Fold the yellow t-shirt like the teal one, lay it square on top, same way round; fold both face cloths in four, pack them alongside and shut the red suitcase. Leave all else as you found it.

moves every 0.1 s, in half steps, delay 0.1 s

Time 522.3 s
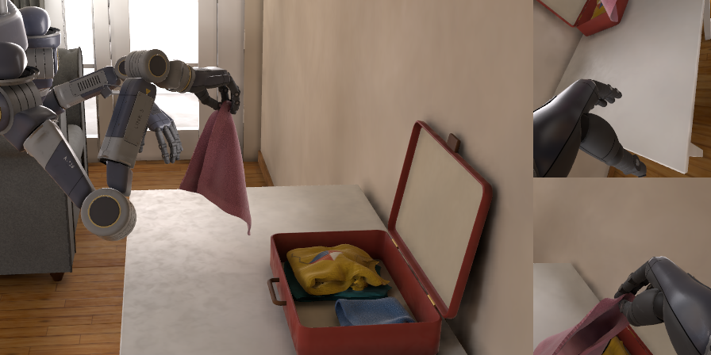C521 R479630689538587532566451557000t508548621i518556625m504562627r488552622l473553609e428662615 L429689783500600500427500568096t515513623i521394624m504393625r487393621l472396602e342668801

R502500513
hold
hold
hold
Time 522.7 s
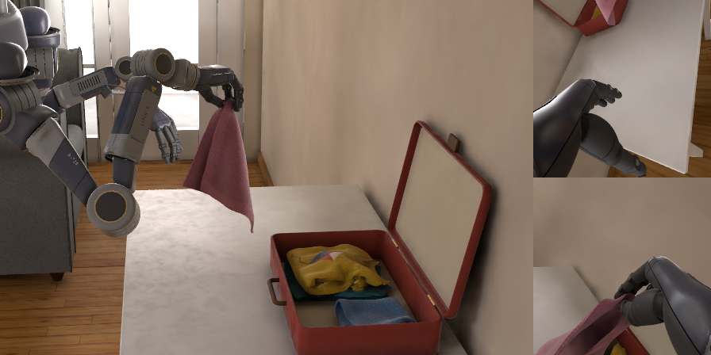C521 R480630693538587533565450558000t508548621i518556625m504562627r488552622l473553609e429661616 L429689783500600500427500568096t515513623i521394624m504393625r487393621l472396602e342668800

hold
R497498497
hold
R498498495
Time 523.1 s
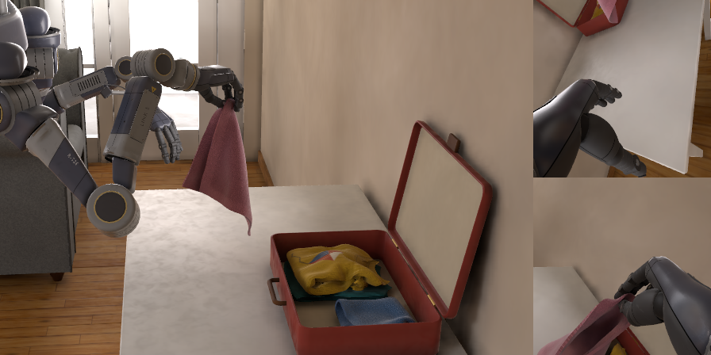C521 R480630693538587533565450558000t508548621i518556625m504562627r488552622l473553609e429661616 L429689783500600500427500568096t515513623i521394624m504393625r487393621l472396602e342668801

hold
hold
R498498499
hold
